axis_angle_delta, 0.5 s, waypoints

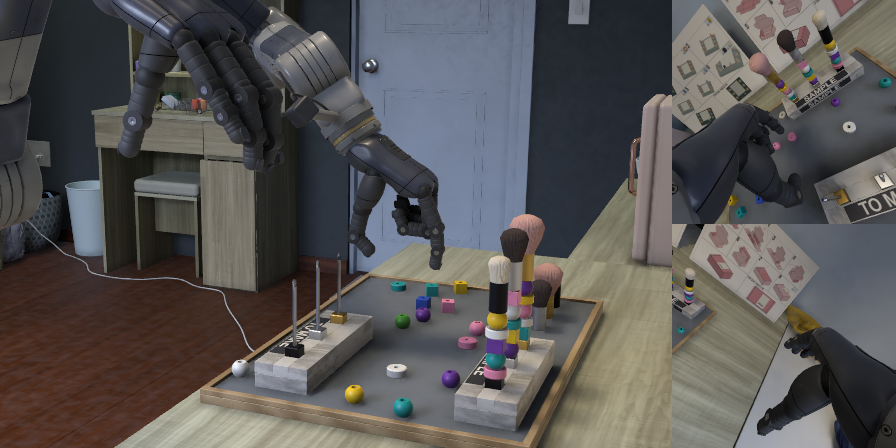R 460 -244 1098, 0 0 -100, 100 0 0, 96, tips 15 -12 123, 21 106 124, 4 106 125, -13 107 122, -28 104 102. L 483 161 922, 0 0 -100, -100 -3 0, 41, tips 16 -11 116, 15 -90 126, 7 -43 74, -10 -40 66, -21 -39 59. Base. Camera 822 -856 1198, -37 90 -22, 92 38 1

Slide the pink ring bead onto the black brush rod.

right position: 0.0 0.0 0.0
left position: 7.5 2.6 -6.3; rotation: -0.06 -0.09 0.99 4.6; gripper: 2.3; thumb: 0.0 -1.1 -1.0; index: 0.0 1.1 -1.6; middle: 0.0 0.0 0.0; ring: 0.0 0.0 -0.1; little: 0.0 0.0 0.0
base: 0.0 0.0 0.0
